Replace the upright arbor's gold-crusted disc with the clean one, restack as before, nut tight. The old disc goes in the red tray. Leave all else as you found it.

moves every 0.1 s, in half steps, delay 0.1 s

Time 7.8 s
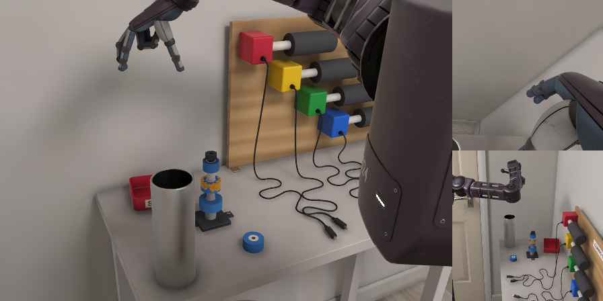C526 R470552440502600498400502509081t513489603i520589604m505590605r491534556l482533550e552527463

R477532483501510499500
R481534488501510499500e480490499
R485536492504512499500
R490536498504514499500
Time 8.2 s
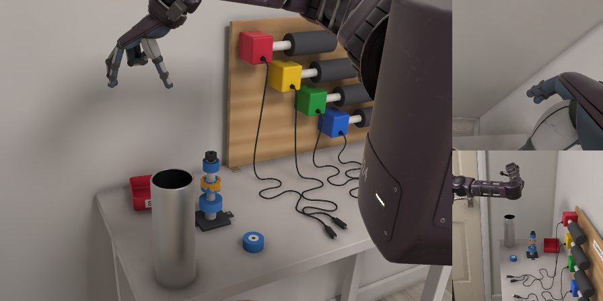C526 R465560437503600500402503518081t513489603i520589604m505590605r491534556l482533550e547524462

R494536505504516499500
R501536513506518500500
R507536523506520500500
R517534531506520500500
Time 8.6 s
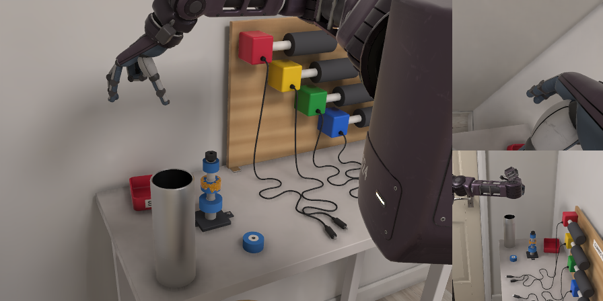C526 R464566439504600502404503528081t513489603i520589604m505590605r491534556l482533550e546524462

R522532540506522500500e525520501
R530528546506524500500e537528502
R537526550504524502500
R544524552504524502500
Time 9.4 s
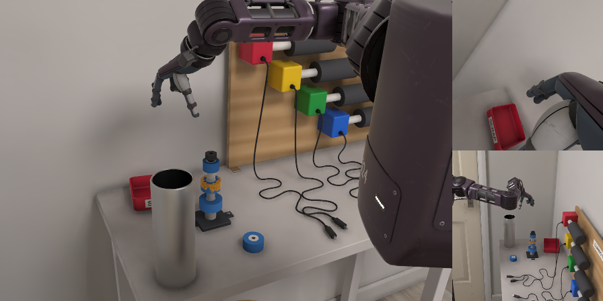C526 R481578461503600505420499560081t513489603i520589604m505590605r491534556l482533550e564536462

R558518542499524501500
R556516536497522503500
R551514530497520503500
R545514524497518503500
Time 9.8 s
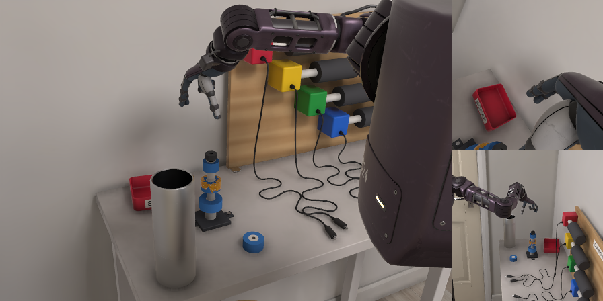C526 R492581469501600502431499572081t513489603i520589604m505590605r491534556l482533550e576542458

R540512518496514501500
R532510512499512501500
R524506508499508501500
R512504505
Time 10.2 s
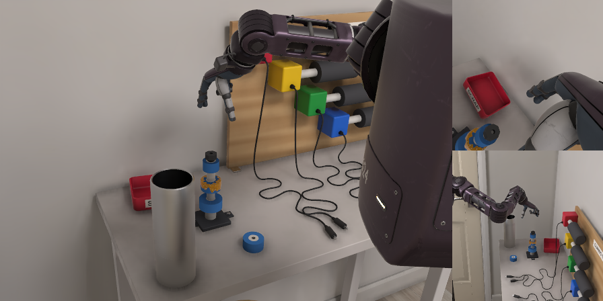C526 R499583472500600501437499578081t513489603i520589604m505590605r491534556l482533550e581545456

R504502502499502499500
hold
hold
hold
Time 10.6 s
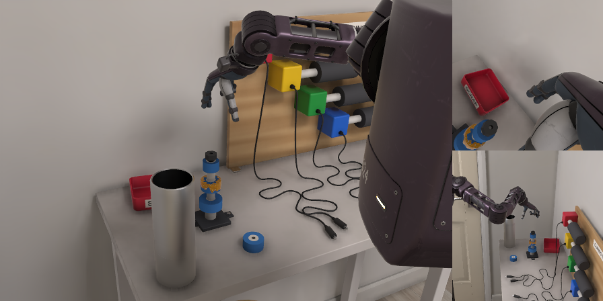C526 R500584473501600500438501578081t513489603i520589604m505590605r491534556l482533550e583546455

hold
R499498496
R498498494
hold
hold
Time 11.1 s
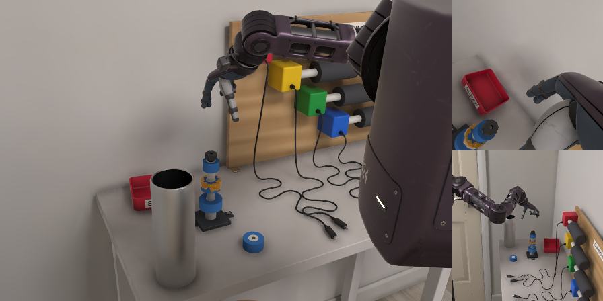C526 R500584473500600500438500578081t513489603i520589604m505590605r491534556l482533550e583546455

hold
R487512503501512501500t500509501i500488501m500491500
R474528510501526501500t500512501i500485501m500488500
R462542512500538500500t500513501i500487500m500488500
R459546515500546500500t500512500i500489500m500488500
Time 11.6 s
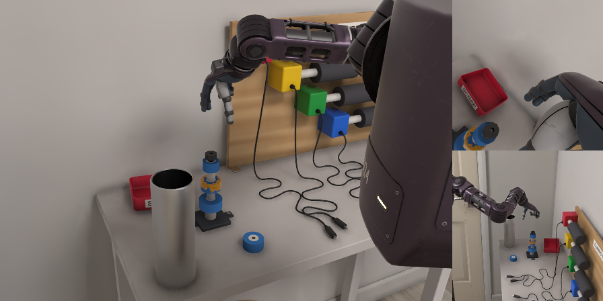C526 R498586474500600500445500583071t513497604i520578606m505582605r491534556l482533550e579545456

R458548516500552500500t500511500i500495500m500489500
R462546515501556501500t500505500i500495500m500495500e407446524
R472538514501556501500t500501500i500499500e403436520
R478536509500556500500t500509499i500494499m500496499r500500499l500500499
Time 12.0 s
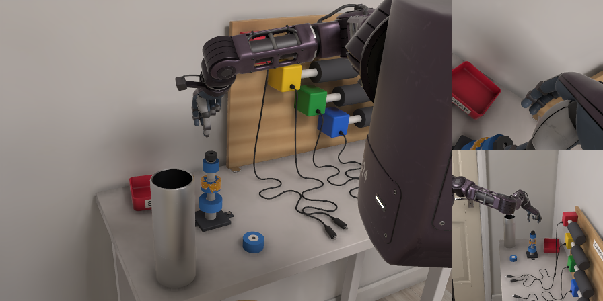C526 R490596477500600500476500597047t513510605i520569605m505569605r491534556l482533550e563538462

R484526501499548501500t500504500i500498500m500497500e419458502
R496512498500536500500t501514498i500493499m500492498r500500498l500500498
R504506499500528500500t500497500i500502500m500500501r500500501l500500501
R504504499500526500500r500500501l500500501
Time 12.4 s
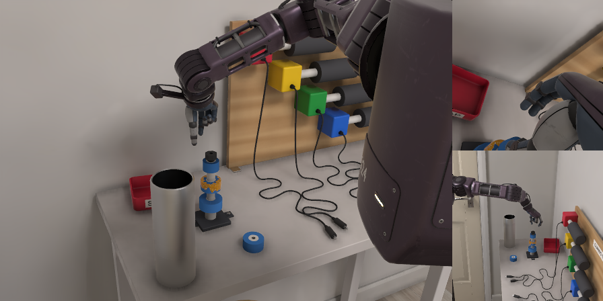C526 R487602479500600500510500600036t513516604i520564605m505566605r491534555l482533549e547529462

R506504498500532500500m500503501
R512500495500542500500e444444485
R520498493500550500500e442434482
R526488493501552499500e456448483
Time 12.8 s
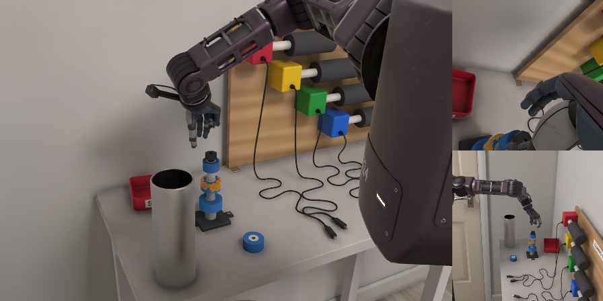C526 R489603478499600500536501593042t513512604i520567605m505567605r491534556l482533550e535519460

R528490486501546499500e470466487
R528490489500540500500e477472489
R522492491500530500500e484476491
R513494494499516499500e493490495
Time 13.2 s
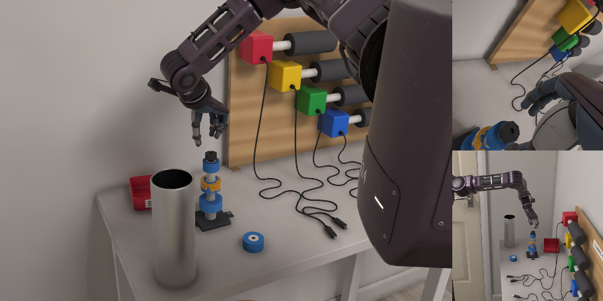C526 R493601477499600500561500579043t513512604i520567605m505567605r491534556l482533550e531514458

R503498495499506499500
hold
hold
hold
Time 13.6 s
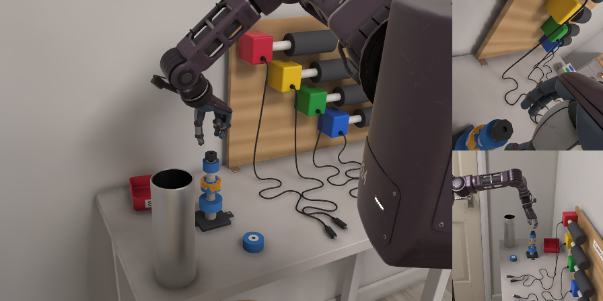C526 R495601476500600500567500574043t513512604i520567605m505567605r491534556l482533550e530513457

R501506499e501510501
R501522499e501524501
R500538497e500538500
R500546497e500546500
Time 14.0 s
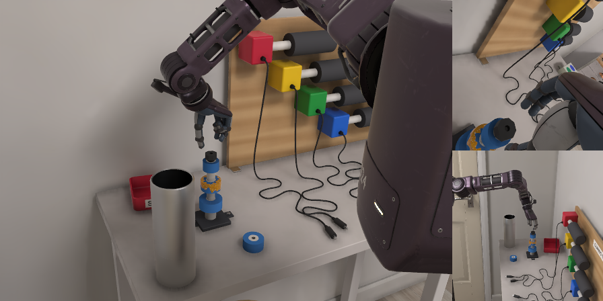C526 R495605476500600500567500574043t513512604i520567605m505567605r491534556l482533550e530517457

R500542497e503546500
R500530497e504536502
hold
hold
